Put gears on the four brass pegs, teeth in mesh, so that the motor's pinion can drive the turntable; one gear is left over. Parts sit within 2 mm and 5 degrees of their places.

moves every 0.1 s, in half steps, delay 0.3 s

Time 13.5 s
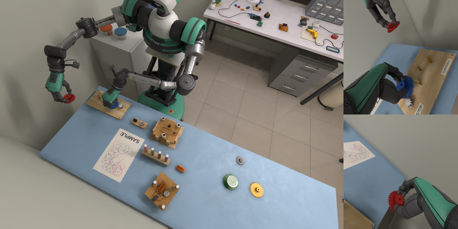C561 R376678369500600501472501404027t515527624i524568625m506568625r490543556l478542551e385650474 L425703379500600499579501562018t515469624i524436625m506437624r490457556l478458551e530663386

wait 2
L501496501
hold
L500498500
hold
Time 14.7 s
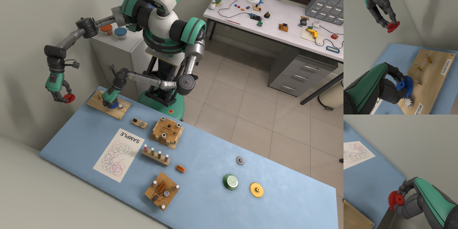C561 R376678369500600501472501404027t515527624i524568625m506568625r490543556l478542551e385650474 L425703379500600500579501562018t515469624i524436625m506436624r490457556l478458551e530663386

L501508501
L501510501
L501512501
L500510500
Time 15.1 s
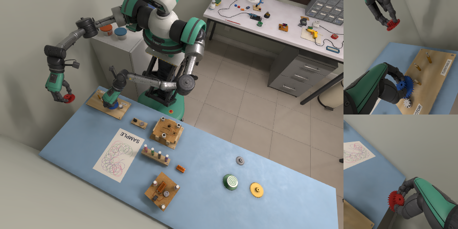C561 R376678369500600501472501404027t515527624i524568625m506568625r490543556l478542551e385650474 L425705379499600502578500562018t515469624i524436625m506436624r490457556l478458551e530664387

L500510500
L500510500
L500510500
L500510500
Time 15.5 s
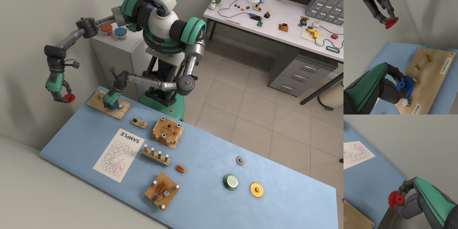C561 R376678369500600501472501404027t515527624i524568625m506568625r490543556l478542551e385650474 L425707379499600502578500562018t515469624i524436625m506436624r490457556l478458551e530665387

L501510501
L501508501
L500506500
hold
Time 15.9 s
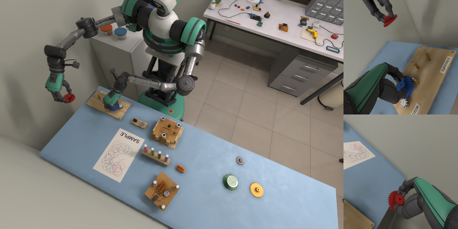C561 R376678369500600501472501404027t515527624i524568625m506568625r490543556l478542551e385650474 L425710379499600502578500562018t515469624i524436625m506436624r490457556l478458551e530667387

hold
hold
L501502501t501486496i499507498m500506498
Rt503520494i498489498 L501500501t500495499i500502500m500502500
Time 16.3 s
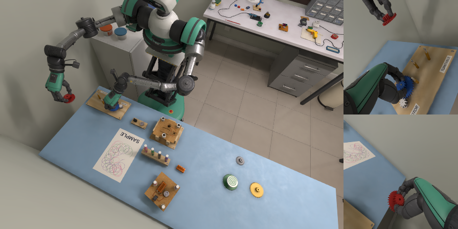C561 R377678369500600501472501404027t515527624i524568625m506568625r490543556l478542551e385650474 L425710379499600501578500562018t515469624i524436625m506436624r490457556l478458551e530667387

Lt500501500i500499500m500499500
Lt500501500i500499500
Lt500502500i500498500m500498500
L500500500t500502500i500498500m500498500
L500490500t500507500i500494500m500494500r500501501l500501501e500488497
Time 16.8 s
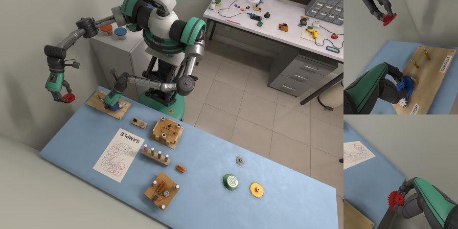C561 R376678369500600501472501404027t516527624i524568626m506568625r490543556l478542551e385650474 L425710379499600501578500562022t515471624i524435625m506434624r490457556l478458551e530667387

L501476499t500508500i499492500m500494500r500501504l500500503
L501448493i499495500l500501503
R501500501 L504430484t500501500i500500501m500500501r500501507l501502506
R511502505 L510424466r500501505
R523508511 L518432443i500502500r500501505l500500503
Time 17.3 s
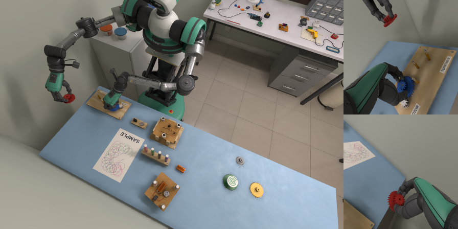C561 R376678369500600501472501404027t516527624i524568626m506568625r490543556l478542551e385650474 L425705378499600501578500562036t515479624i523427625m506428624r490458559l478459554e530664386

R546516519500498500500t501520494 L525438424499500499500r500500502l500500502
R566522527 L527446419
R580526535501498501500 L526450420499500499500
R589530537501498501500 L524456429
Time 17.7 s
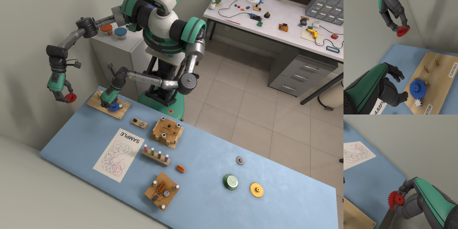C561 R380679370501600501472501404027t516527624i524568626m506568625r490543556l478542551e384651477 L428692369499600501578500562034t515478624i524429626m506429625r490460565l478461558e533657384

R592532537501496501500 L517468450e506478494
R590532539 L510482469
R589532537 L505492486
R586536534500498500500
